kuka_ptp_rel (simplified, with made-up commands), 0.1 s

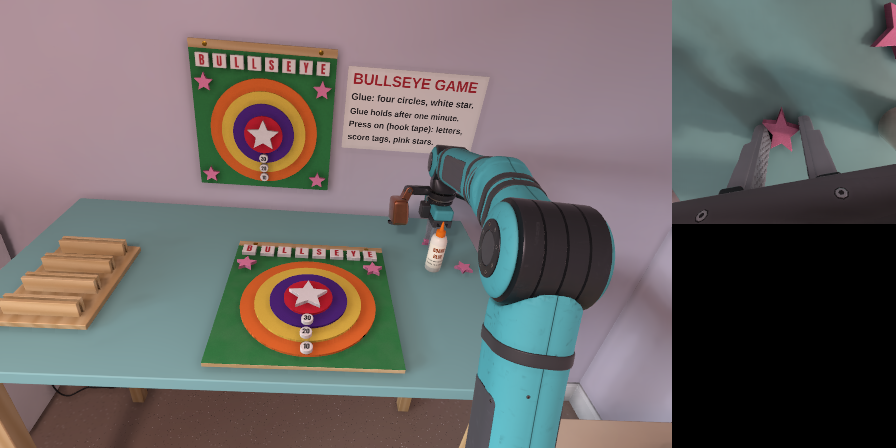R joints -10 18 88 0 74 -97, 819 129 14, 0 -1 -100, -96 -29 0, 29. Camera -145 188 600, 84 18 -52, 25 -96 8

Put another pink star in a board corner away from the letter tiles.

PTP_REL {A1 0.00, A2 -0.18, A3 -0.69, A4 0.00, A5 0.86, A6 0.00}
GRIP(26.3)
